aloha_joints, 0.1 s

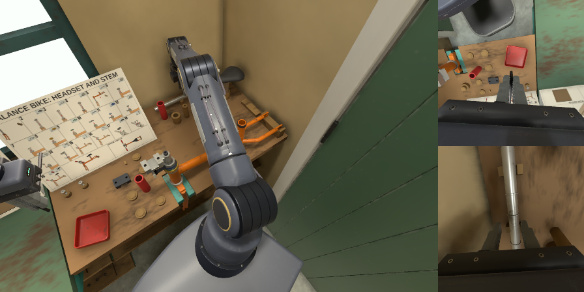R joints 25 63 -20 35 3 66 -106, 612 -543 845, 11 -4 -99, -95 29 -12, 36. L joints -40 20 -11 96 -14 75 4, 401 69 1081, 0 0 -100, 51 86 0, 5. Torso joints 510. Base. Camera 17 -57 1511, 34 -43 -84, -78 -62 0
[-0.703, 0.350, -0.195, 1.673, -0.248, 1.304, 0.069, 0.05, 0.435, 1.101, -0.342, 0.603, 0.044, 1.151, -1.849, 0.32, 0.510, 0.000, 0.000, 0.000]

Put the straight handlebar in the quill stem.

[-0.703, 0.350, -0.195, 1.672, -0.247, 1.304, 0.070, 0.00, 0.441, 1.111, -0.340, 0.601, 0.045, 1.141, -1.850, 0.32, 0.510, 0.000, 0.000, 0.000]
